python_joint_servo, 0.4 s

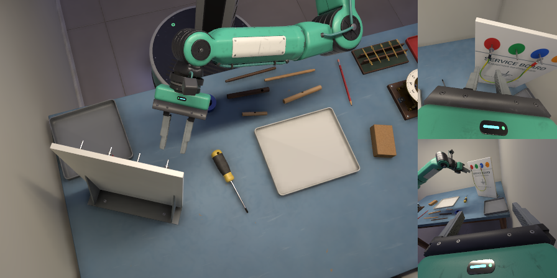R joints -15 23 43 125 -82 74 -47, 439 -403 304, 74 65 -18, 66 -75 -4, 110. L joints 62 24 -61 90 -164 77 62, 793 128 302, 81 9 -58, 11 -99 1, 34. Torso joints 741. Camera 1024 225 1039, -34 -4 -94, -31 95 7
right.servo_j([-0.259, 0.404, 0.743, 2.185, -1.435, 1.285, -0.816])
right.gripper.move(0.110)
left.servo_j([1.087, 0.422, -1.069, 1.570, -2.859, 1.344, 1.074])
left.gripper.move(0.034)
torso.move(0.741)

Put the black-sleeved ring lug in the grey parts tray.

right.servo_j([-0.259, 0.405, 0.744, 2.185, -1.435, 1.285, -0.815])
left.servo_j([1.170, 0.416, -1.164, 1.469, -2.801, 1.268, 1.111])
